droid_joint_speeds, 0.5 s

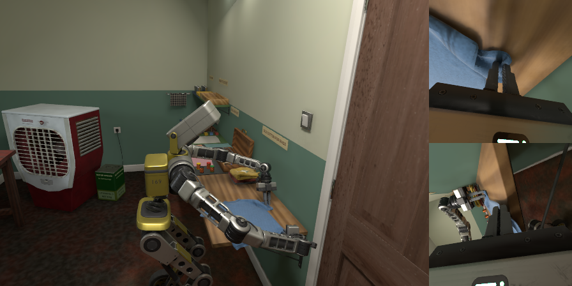R joints 57 45 -69 45 -32 77 -15, 542 -258 772, 15 92 -36, -6 -35 -93, 3. L joints 75 14 -81 57 -88 72 -52, 559 20 767, 0 -38 -93, 100 -2 1, 9. Torso joints 303. Base. Camera -29 -1246 1570, 19 93 -31, 98 -19 3

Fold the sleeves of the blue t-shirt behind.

[0.00, 0.00, 0.00, 0.00, 0.00, 0.00, 0.00, 1.00, -0.01, 0.02, -0.01, 0.06, -0.02, -0.01, 0.04, 0.94, 0.000, 0.000, 0.000, 0.000]
